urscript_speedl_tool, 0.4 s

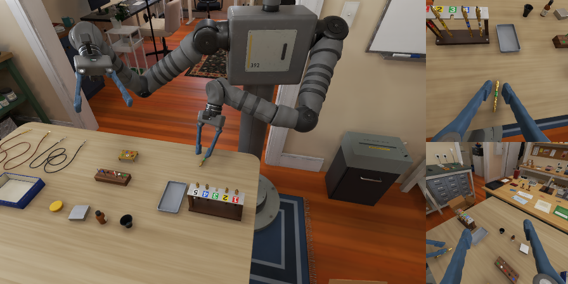R -320 357 557, 36 49 -79, -83 -22 -51, 124. L -47 636 631, -24 84 -49, -89 1 45, 24. Camera 692, -1 68 74, 100 1 0

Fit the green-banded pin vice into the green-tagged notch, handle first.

speedl(in_tool([0.000, 0.000, 0.000, 0.00, 0.00, 0.00]), a=5) # right
rq_move(0) # right
speedl(in_tool([-0.006, 0.007, 0.097, 0.01, -0.01, -0.07]), a=5) # left
rq_move(205) # left
